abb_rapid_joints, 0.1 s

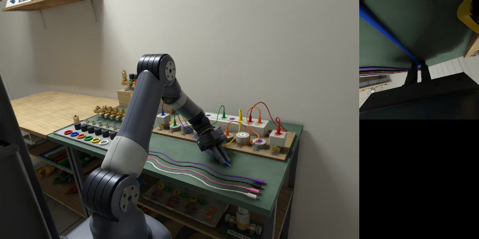R joints -4 49 80 -45 85 -43, 484 -129 875, -33 -72 -61, 91 -42 0, 12. Torso joints 431. Base. Camera -235 -432 1362, 77 53 -37, 54 -84 -8
MoveAbsJ [-3.6,49.3,79.8,-44.6,84.9,-42.9], vmax, fine, tool0;
g_MoveTo 11.6;
Set_torso [431.1];
Set_base [0.0,0.0,0.0];

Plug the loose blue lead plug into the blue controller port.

MoveAbsJ [-3.8,47.7,79.5,-44.4,86.1,-44.1], vmax, fine, tool0;
g_MoveTo 0.2;
Set_base [0.0,-0.1,0.0];
